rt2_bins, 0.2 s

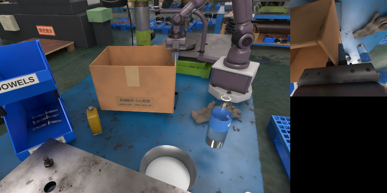R 269 -231 253, 16 9 -98, -51 86 0, 4. Camera 976 161 591, -62 -53 -57, -62 78 -6

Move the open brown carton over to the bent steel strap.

0 112 146 128 127 129 134 255
